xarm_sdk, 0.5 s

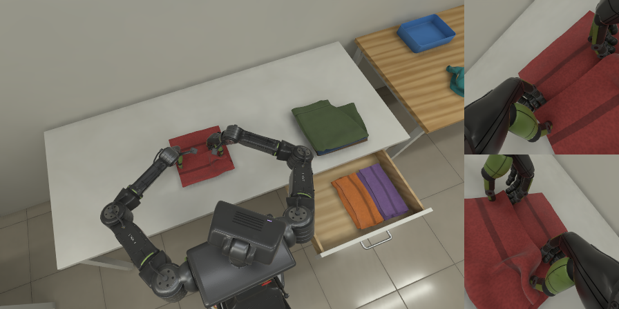R 543 -107 829, -16 4 -99, 87 48 -13, 33, tips 15 22 124, 21 70 125, 4 70 125, -13 70 121, -27 73 110. L 559 70 831, -19 0 -98, -97 14 19, 32, tips 15 -23 124, 21 -70 125, 4 -70 126, -12 -70 122, -28 -72 109. Base. Camera -52 37 2066, 40 -15 -90, -40 -92 -2
right.set_servo_cartesian([542.5, -107.2, 829.3, -172.6, -6.4, 117.9])
right.set_gripper_position(293)
right.move_thumb(15.3, 22.3, 124.4)
right.move_index(21.1, 70.4, 125.4)
right.move_middle(3.7, 70.4, 125.1)
right.move_ring(-12.5, 70.1, 121.1)
right.move_little(-27.4, 72.7, 109.6)
left.set_servo_cartesian([558.5, 70.2, 830.9, 169.1, -1.4, -98.2])
left.set_gripper_position(285)
left.move_thumb(14.9, -23.1, 124.0)
left.move_index(21.0, -70.2, 125.4)
left.move_middle(3.8, -70.5, 125.6)
left.move_ring(-12.5, -70.2, 121.6)
left.move_little(-27.9, -72.0, 108.8)
base.move(0.0, 0.0, 0.0)

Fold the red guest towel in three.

right.set_servo_cartesian([548.3, -106.6, 829.0, -176.5, -3.0, 111.8])
right.set_gripper_position(278)
right.move_thumb(15.4, 23.6, 124.5)
right.move_index(21.0, 69.6, 125.3)
right.move_middle(3.7, 70.7, 125.7)
right.move_ring(-12.6, 70.2, 121.1)
right.move_little(-27.3, 72.9, 109.6)
left.set_servo_cartesian([564.2, 69.3, 831.2, 175.6, -0.7, -98.4])
left.set_gripper_position(277)
left.move_thumb(15.0, -23.7, 123.8)
left.move_index(21.0, -69.8, 125.2)
left.move_middle(3.9, -70.6, 125.8)
left.move_ring(-12.7, -70.0, 122.1)
left.move_little(-27.9, -72.3, 108.8)
